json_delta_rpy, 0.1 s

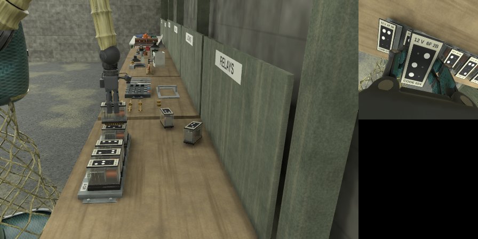R 473 -441 1075, 1 1 -100, -37 -93 -1, 56. Base. Camera 57 -1673 1481, 49 80 -34, 85 -52 1

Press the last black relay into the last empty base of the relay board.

{"arm": {"position": {"x": -7.2, "y": -9.5, "z": -15.2}, "rotation": {"roll": 0.1, "pitch": 0.0, "yaw": -0.8}, "grip": 0.40}}
